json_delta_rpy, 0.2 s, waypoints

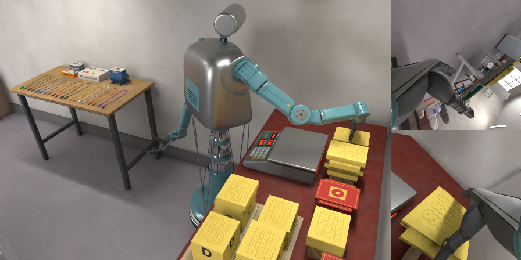R 523 -489 947, 1 -1 -100, 80 60 1, 96, tips 15 -36 106, 21 130 107, 4 131 108. L -379 236 740, -92 2 39, 39 1 92, 96, tips 15 12 123, 21 -106 124, 4 -106 125. Base. Camera -744 -1469 1933, 31 78 -54, 91 -41 -7

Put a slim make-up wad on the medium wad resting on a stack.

{"right": {"position": {"x": 3.7, "y": 0.7, "z": -14.0}, "rotation": {"roll": -0.2, "pitch": -0.4, "yaw": 0.5}, "thumb": {"thumb_x": 0.0, "thumb_y": 0.1, "thumb_z": 0.0}, "index": {"index_x": 0.1, "index_y": 0.0, "index_z": 0.0}, "middle": {"middle_x": 0.1, "middle_y": -0.7, "middle_z": -0.6}}, "left": {"position": {"x": -0.1, "y": 0.0, "z": -0.1}}}
